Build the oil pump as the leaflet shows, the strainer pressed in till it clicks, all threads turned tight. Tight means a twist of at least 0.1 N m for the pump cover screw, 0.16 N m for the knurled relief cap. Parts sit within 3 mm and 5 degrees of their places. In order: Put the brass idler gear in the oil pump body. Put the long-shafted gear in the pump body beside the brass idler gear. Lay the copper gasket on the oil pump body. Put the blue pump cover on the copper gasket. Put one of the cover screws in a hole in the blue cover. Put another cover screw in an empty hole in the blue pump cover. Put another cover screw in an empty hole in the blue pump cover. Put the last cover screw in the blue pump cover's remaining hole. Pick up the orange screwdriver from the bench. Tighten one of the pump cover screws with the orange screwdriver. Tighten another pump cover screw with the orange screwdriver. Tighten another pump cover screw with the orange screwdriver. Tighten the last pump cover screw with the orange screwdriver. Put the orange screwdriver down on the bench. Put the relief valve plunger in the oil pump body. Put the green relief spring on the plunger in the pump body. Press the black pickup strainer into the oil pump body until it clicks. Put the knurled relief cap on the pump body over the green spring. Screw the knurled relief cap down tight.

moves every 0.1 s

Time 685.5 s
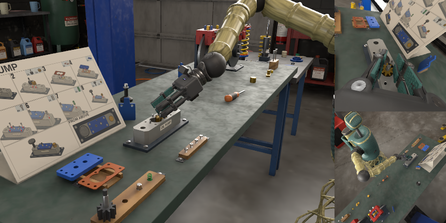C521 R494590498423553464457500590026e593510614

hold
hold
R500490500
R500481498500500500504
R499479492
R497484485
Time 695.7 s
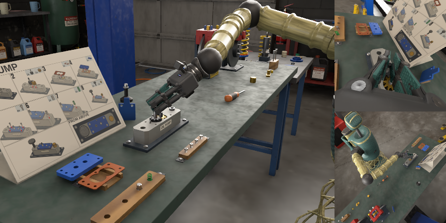C521 R490585491424552461455500589011e589526617

R500506500
R500505499
hold
hold
R500499500
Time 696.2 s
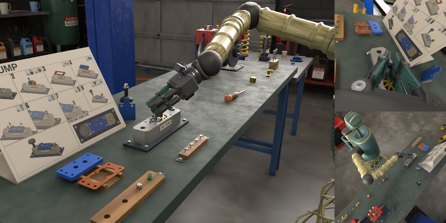C521 R490587491424552461455500589011e588528617

hold
hold
hold
R500500499500500500515
hold
hold
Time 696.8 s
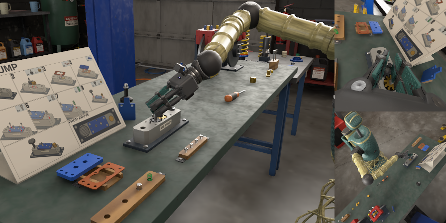C521 R490587491424552461455500589026e588528617

R500500500
hold
hold
R500491499
R499483498500500500540
R497481493500500500540
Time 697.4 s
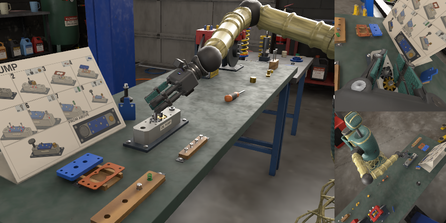C521 R490583491424552461455500589036e589525617

R494486488500499500540
R489495479500496500500
R486503470500493500500
R482510461500490500500
R479512456500488500500
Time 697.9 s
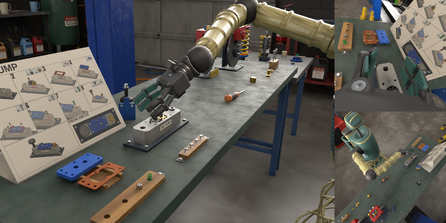C521 R484582478428553454446500584068e581521606

R478513454500487500500
R478512453500487501500
R479512453500487501500
R479512454500488500500
R481510458500489500500
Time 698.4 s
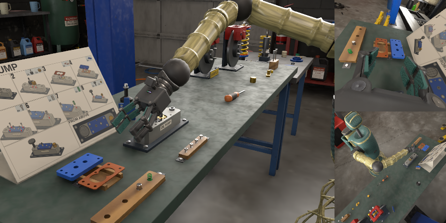C521 R471590451443553438427500568068e568516582

R483509463500490500500
R484507467500491501500
R484506468500492501500
R485507469500492500500e497477429
R487506472500492500500e497490441
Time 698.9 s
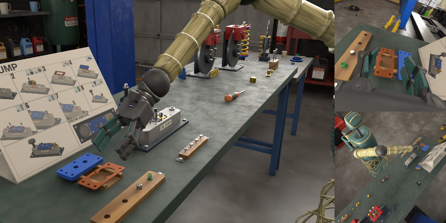C521 R463595433454553429416500554068e565499545

R489506477500494500500
R493504485500496500500
R497501493
hold
hold
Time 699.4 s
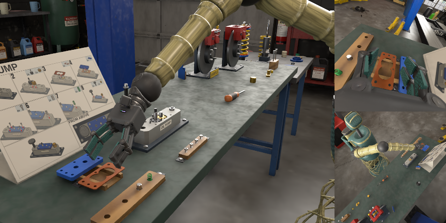C521 R460596427458553426413501550069e564499531

hold
R499508495
R498514492501500501500
R496517491
R496513493
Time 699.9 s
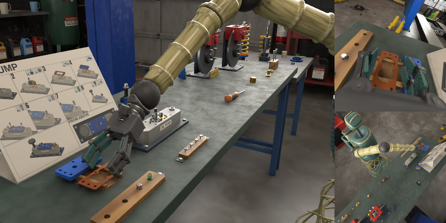C521 R459602424457553427413499550068e562504530

R498507495
hold
R500500500
R500500500500501500485
R500500500
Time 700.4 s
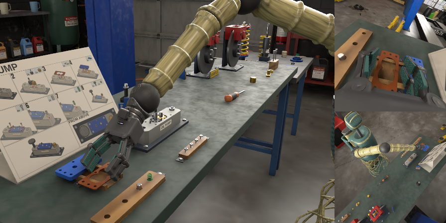C521 R459603423457553427414500551061e561506529

R500500500500500500500
hold
hold
R500500500500500500494
hold
hold
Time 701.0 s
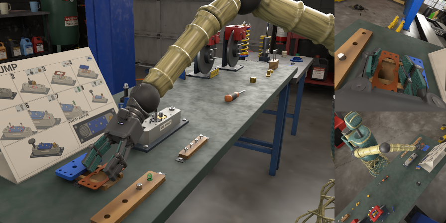C521 R459603424457553427414500551057e561506529

R500496500
R500492500
R501490500
R502490501
R503487507
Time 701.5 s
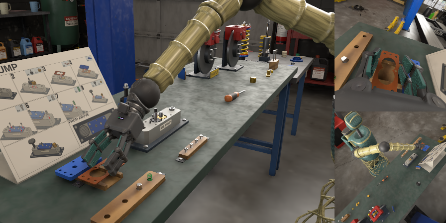C521 R459599424457553427414500551057e562503529

R507483515
R514482527
R518483538
R520484545
R522485548
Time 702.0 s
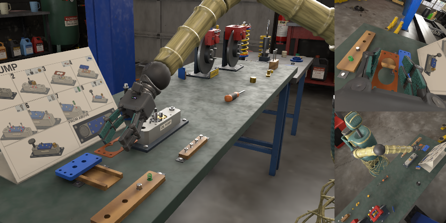C521 R467590442456553427414499551057e568493546

R523484548
R524484549
R524484548e526474533
R523484548
R523484548
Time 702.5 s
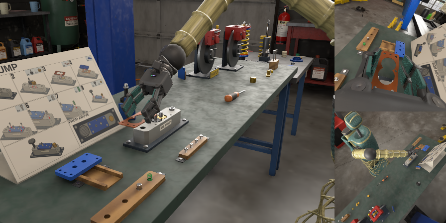C521 R480581468456552427414499551057e580482568

R523485549
R522486546
R520489542
R517500535
R513510529
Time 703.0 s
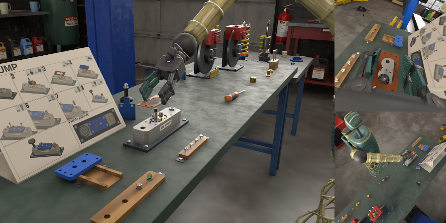C521 R490577489457553427414499550057e594473583

R508519520
R505522512500500499500
R503522505
R501520502
R500513500
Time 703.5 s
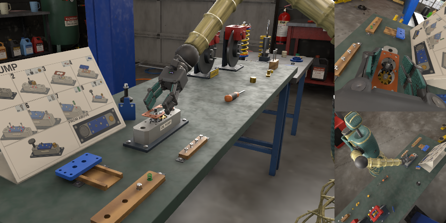C521 R492588494457553427414500550057e593481592

hold
hold
hold
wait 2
R500500499
R500502499
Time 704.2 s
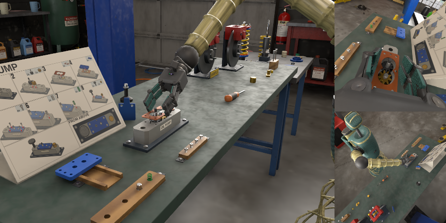C521 R492588494457553427414500550057e592483592

R501505499
R501505500
R500504500
R500504500
R500505500
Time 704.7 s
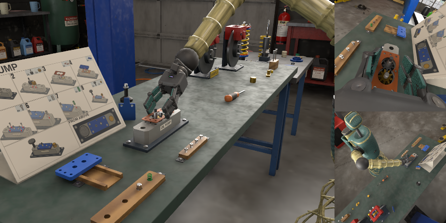C521 R492590494457553427414500550057e591485593

R500504500
R500504500
R500504500
R500500500
hold
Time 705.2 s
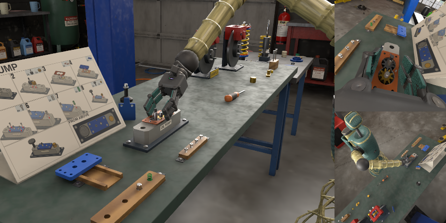C521 R492592494457553427414500550057e591487594

hold
hold
hold
hold
R500500500500500500511
hold
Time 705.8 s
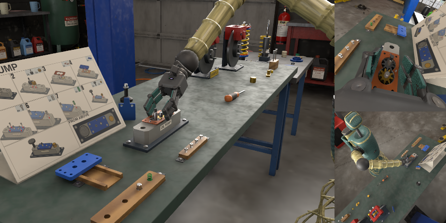C521 R492592494457553427414500550058e591486594

hold
hold
hold
hold
R500490499
R500480499
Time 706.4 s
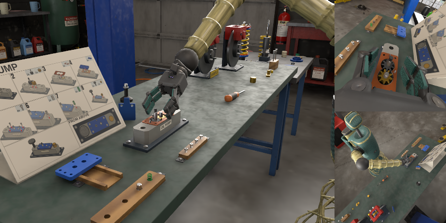C521 R492589494457553427414500551069e591485593

R498477496
R495481492
R488490486
R482496479
R476503470
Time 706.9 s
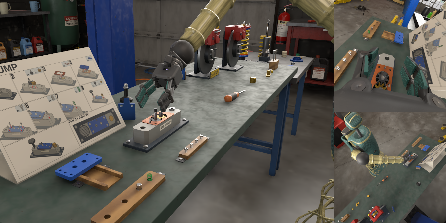C521 R486583487457553427414500550069e590478584

R470506464
R466508460500500501500
R466508459
R466508460
R466508460
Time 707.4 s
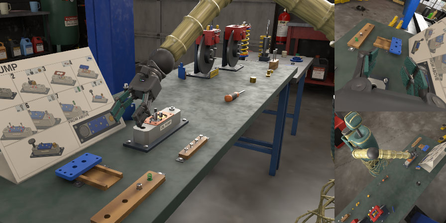C521 R468587466458553426413500550069e576485563

R465507459
R465508459
R466508460
R467507461e484521450
R472508466e486522459
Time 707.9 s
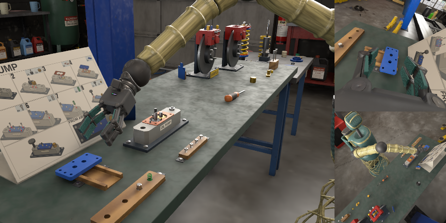C521 R450591444458553426413500550069e566495536

R478508472e488524477
R484511483e489524490
R489512490e491521497
R495509494e494513501
Re498505503
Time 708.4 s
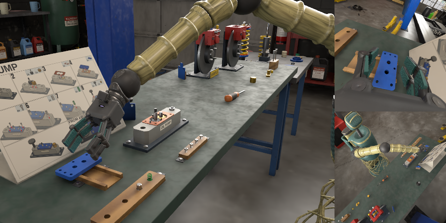C521 R444596436457553427414500550069e561506529

hold
hold
R497506496
R495513493e494515497
R495516492e493519500
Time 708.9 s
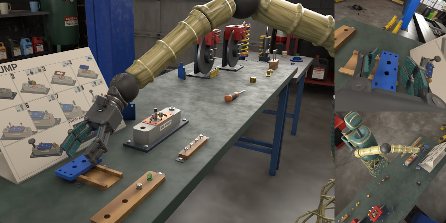C521 R443600435457553427414500550069e560509528

R496512494500500500500e494516501
R498506496e497509499
Re498503499
hold
hold
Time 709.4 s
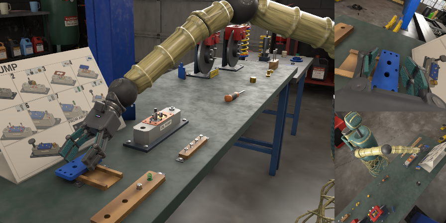C521 R442602433457553427414500550069e558513528

R500500500500500500480
hold
hold
hold
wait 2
R501496500
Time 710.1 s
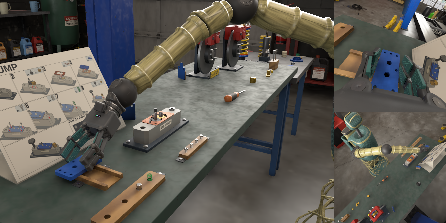C521 R442602433457553427414500550058e558513528

R501493500
R500490500
R501490501
R505486506
R511482513
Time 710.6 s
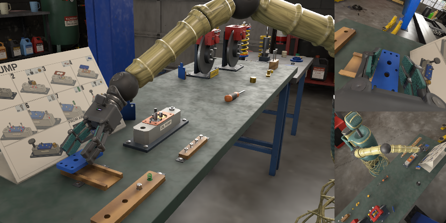C521 R443598434457553427414500550058e559509529

R519480524
R526483532
R530483538
R533483540500499499500
R534483541
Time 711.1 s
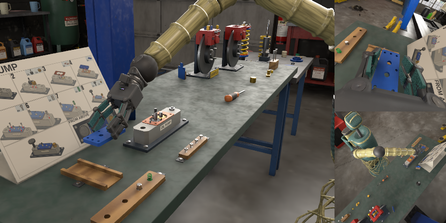C521 R458587453457553427414499551058e567495550

R534483540
R534484540
R534484541
R534483541
R534483541
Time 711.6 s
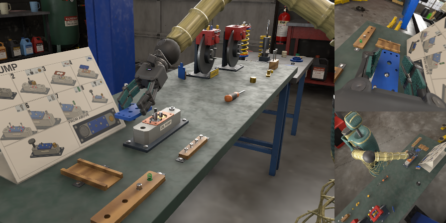C521 R476578475457553427414499551058e582484574

R533484539
R531487537
R526496531
R520505525
R514514518
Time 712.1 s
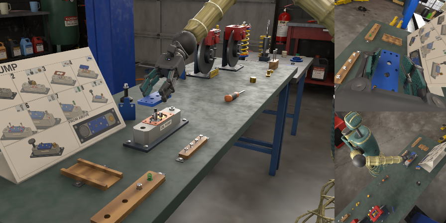C521 R490576492457553427414499550058e596477591

R509516512
R505510505
R502503501
hold
hold
hold
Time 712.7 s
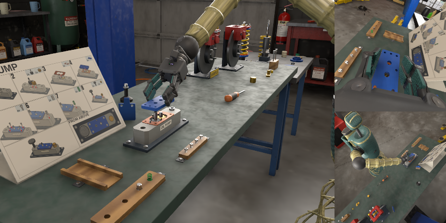C521 R492580494457553427413500550058e596480595

R500501500
R500503500
R500505500
R500505500
R500505500
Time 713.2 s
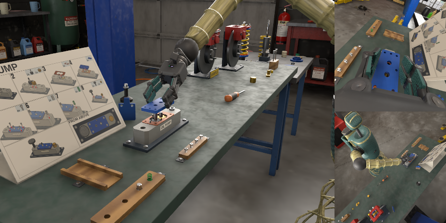C521 R492581494457553427413500550058e595482596

R500505500
R500505500
R500505499
R500505499
R500505500
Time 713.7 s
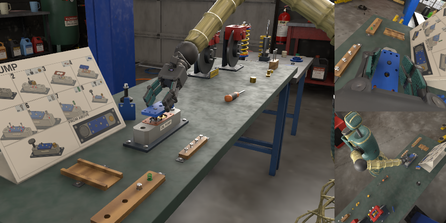C521 R492585494457553427413500550058e594485597

R501505500
R501504500
R500504499
R500505499
R500505499
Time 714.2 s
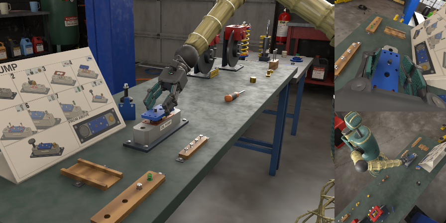C521 R492588494457553427413500550058e593488598

R500505500
R500505500
R500505500
R500505500
R500504500
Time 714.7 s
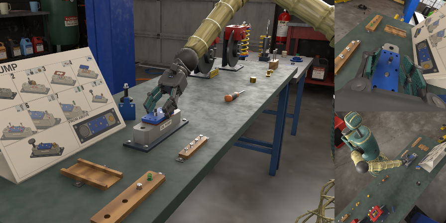C521 R492590494457553427413500550058e592490599

R500503500
hold
hold
R500500500501500500510
hold
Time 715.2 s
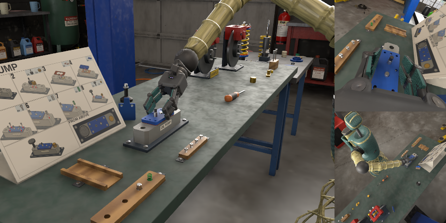C521 R492591494457553427413499550062e591491600

hold
hold
hold
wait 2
R500491499
R501481499
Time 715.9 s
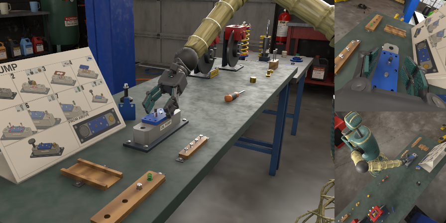C521 R492589494457553427413499550068e592489599

R503476496
R505477492
R509479485500503500500
R514482478500506500460
R518493472500509500460
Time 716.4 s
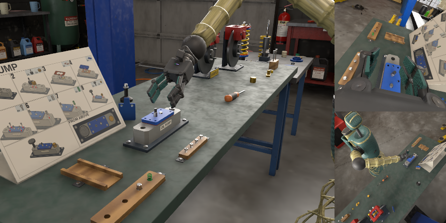C521 R497577487453554430417499555054e597481597

R520506469500512499460e490549534
R521516469500515499480e482566534
R521520471500517499500e476567521
R521520468500517500500e471561505
R521522467500517500500e468552490
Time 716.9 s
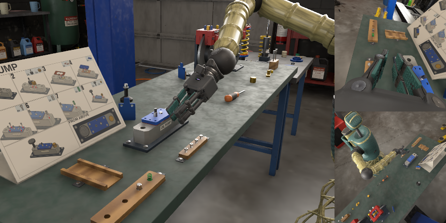C521 R508586470436555446436500577022e586510607

R520523468500517500500e466541477
R520521470500517500500e467531469
R516516476500514500500e473522469
R512513483500510500500e481513476
R506506492
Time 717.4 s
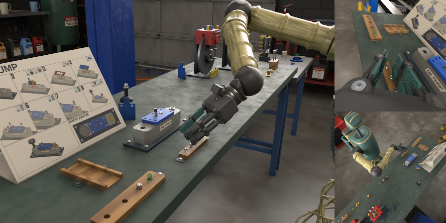C521 R516594459425555463456501590022e572525593

R502503497
hold
hold
hold
hold
R496505499500501500500
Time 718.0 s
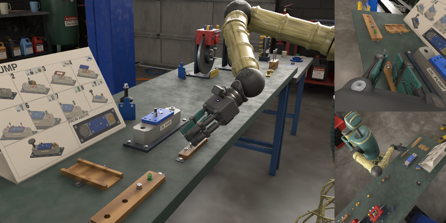C521 R516595458425555464457500590022e571525592

R492510497
R491512496
R493509497
R497506498
hold
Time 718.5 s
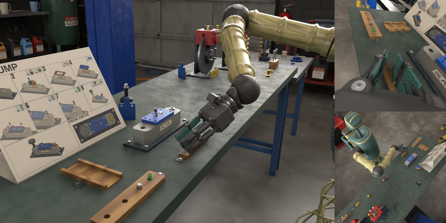C521 R513600456424555464457501590022e569529590

hold
R500499500500500500478
hold
hold
R500500500
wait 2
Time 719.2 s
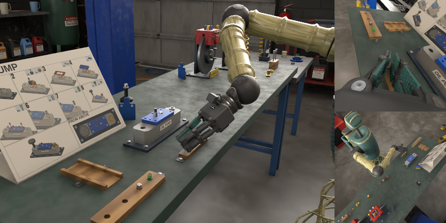C521 R513600456424555464457501590010e569529590

R500496500
R500493500
R500491500
R499490501
R495483505
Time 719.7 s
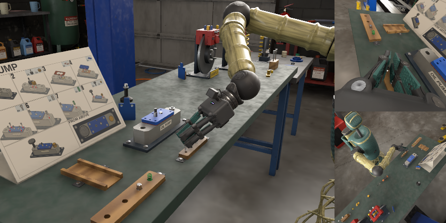C521 R513596457424555464457501590010e570526590

R489477511
R482473518
R475473525500499500500
R469478531
R466484535500498500500
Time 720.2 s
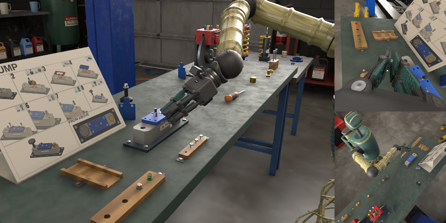C521 R500583469425555463456500590010e577516598

R464489537
R464490537500499501500
R470494530500499501500
R477498523500499500500
R484504516
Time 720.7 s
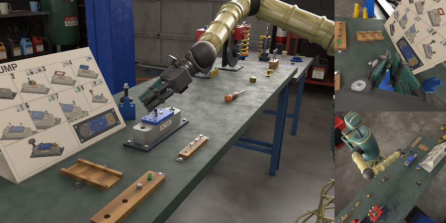C521 R484580485426555461454500589010e584513606

R490509511
R495508506
R498503502
hold
hold
hold
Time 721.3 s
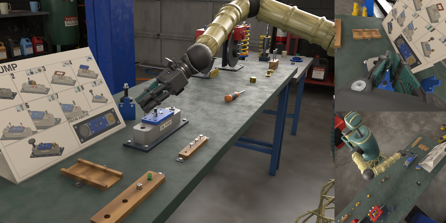C521 R482583487426555462454500589010e584515607

hold
R501499499
hold
R500500499
R500500499
hold
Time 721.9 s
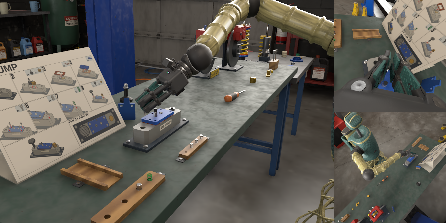C521 R482583487426555462454500589010e584515607

hold
R500501500
R500503500
R500504500501500500500
R500503500
R500502499
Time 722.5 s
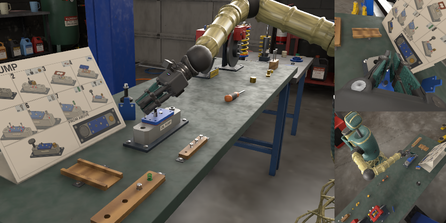C521 R482584487426555462454499589010e584515607

R500503499
R500503500
R500503500
R500503500
R500503500
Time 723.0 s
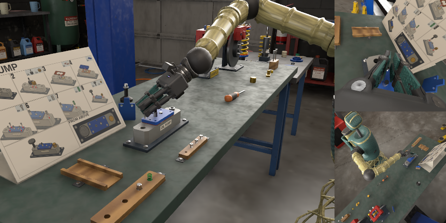C521 R482586487426555462454500589010e583517607

R500503500
R501502500
R500503500
R500503500
R500503499
